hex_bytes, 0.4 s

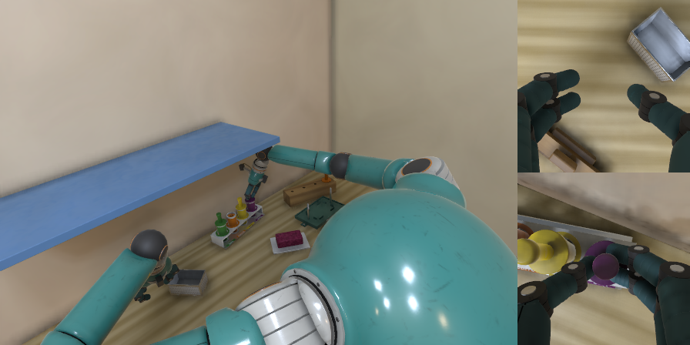R -116 629 1032, -38 91 18, 40 -1 92, 6, tips 0 -12 145, 12 10 146, -12 11 146. L -351 582 534, -32 88 35, 78 3 63, 43, tips 0 30 145, 12 -30 147, -12 -29 147. Base. Camera 745, -5 45 89, 99 12 0

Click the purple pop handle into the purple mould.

7E57FF838800800800FFF800800800800800800800800800800800800800800800A97800800800800800800800800800800800800
